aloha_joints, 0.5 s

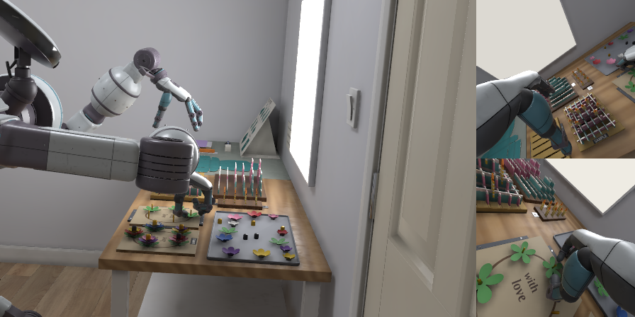R joints 124 9 -96 111 50 -73 74, 606 267 13, 0 0 -100, 82 57 0, 21, tips 24 29 134, 25 87 135, 9 54 92. L joints 23 67 58 117 79 -101 7, 501 623 242, 0 0 -100, -100 0 0, 119, tips 21 14 152, 30 -130 154, 6 -130 154. Torso joints 274. Camera 742 -1548 538, -1 98 -18, 100 2 7
[0.399, 1.169, 1.005, 2.042, 1.381, -1.756, 0.126, 1.00, 0.021, 0.014, 0.152, 0.030, -0.130, 0.154, 0.006, -0.130, 0.154, 2.159, 0.163, -1.671, 1.933, 0.870, -1.266, 1.290, 0.18, 0.024, 0.029, 0.134, 0.025, 0.087, 0.135, 0.009, 0.054, 0.092, 0.274]

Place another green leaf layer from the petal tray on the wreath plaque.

[0.399, 1.169, 1.005, 2.042, 1.381, -1.756, 0.126, 1.00, 0.021, 0.013, 0.152, 0.030, -0.130, 0.154, 0.006, -0.130, 0.154, 2.176, 0.167, -1.649, 1.937, 0.897, -1.279, 1.278, 0.20, 0.024, 0.027, 0.133, 0.025, 0.089, 0.135, 0.009, 0.054, 0.093, 0.274]
